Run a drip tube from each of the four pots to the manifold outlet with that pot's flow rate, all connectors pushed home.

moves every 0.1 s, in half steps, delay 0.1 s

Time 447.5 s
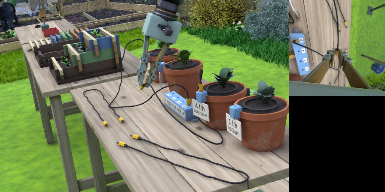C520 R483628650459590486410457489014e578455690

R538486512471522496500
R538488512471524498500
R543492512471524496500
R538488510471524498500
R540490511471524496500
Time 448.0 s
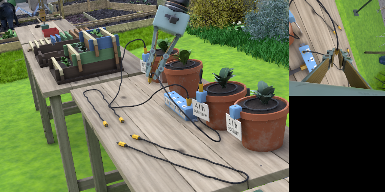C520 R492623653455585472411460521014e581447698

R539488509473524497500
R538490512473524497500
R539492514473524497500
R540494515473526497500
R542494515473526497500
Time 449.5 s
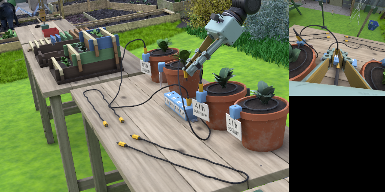C520 R528629666426560468461500592014e576459687

R492574496
R490552495
R494526496502502499500
hold
hold
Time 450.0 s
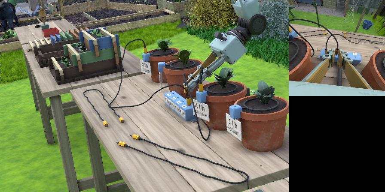C520 R526643665422557473467500595014e567481674

hold
hold
hold
hold
hold
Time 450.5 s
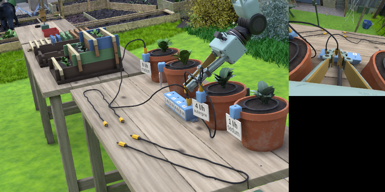C520 R526643665422557473468500595014e567480673

hold
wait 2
R489506498
R476514494
R478520493
R489518498
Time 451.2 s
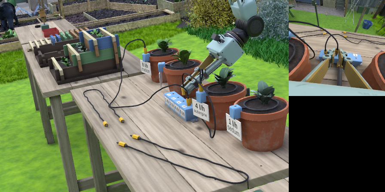C520 R523645664422557473468500595014e566481674

R496516499
R500516500
R502516499
R500518500
R500520500
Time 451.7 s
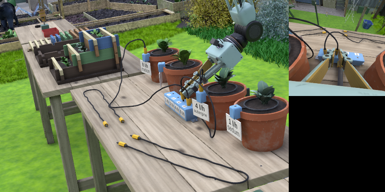C520 R522649664422557473468500595014e564486673

R500522500
R498526501
R497526499
hold
hold
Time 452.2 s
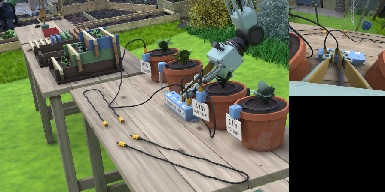C520 R522651664421554473468500595014e562491671

R498508501
R498500501
R498498501
hold
hold
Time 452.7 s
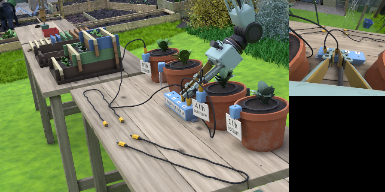C520 R522651664423558473467500595014e563488673

R500498500500500500511
hold
hold
R500500500
hold
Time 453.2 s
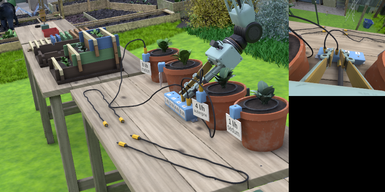C520 R522651664423558473467500595026e563487673

hold
R505492502
R515480505
R522460507500498500500
R524436506502496499500
R517420500504492499500
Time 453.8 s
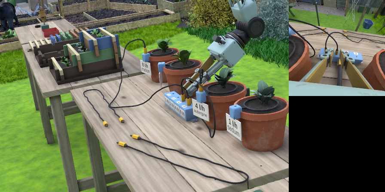C520 R525645665423558473466500594026e565483674

R506418494507486495500
R496422489510482492500
R488426483514476491500
R483432476518472491504
R472444470521468492500
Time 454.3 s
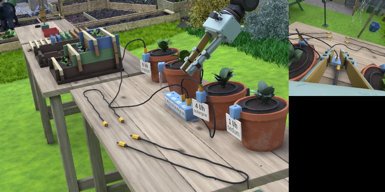C520 R525624662430564467452493587026e579454687

R466454465519468495500
R461468463520470497500
R460482459521470499500
R462492461523470498500
R463498462523472498500
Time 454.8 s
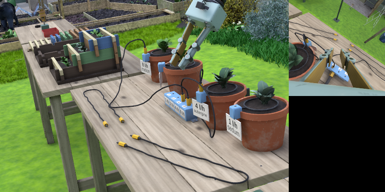C520 R516615652443573463429478567030e591439696

R463504462523472498500
R465508464523472498500
R467510467523474498500
R469508467523474500500
R467512467524474502500
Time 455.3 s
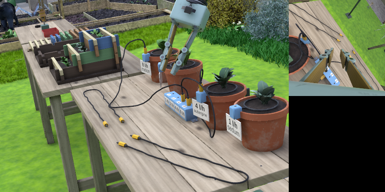C520 R506616643454582467414468540030e591440694

R468514469524476502500
R469514469524476502500
R469514469526476501500
R468516471526476501500
R466514472526476501500
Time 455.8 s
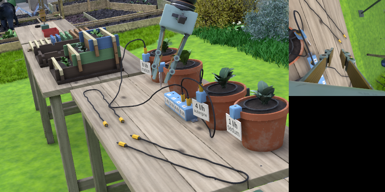C520 R498621634461589478408462509030e588446686

R464510472527476503500
R467514474529478502500
R466516472529478502500
R469518473529478504500
R471518472529480504500
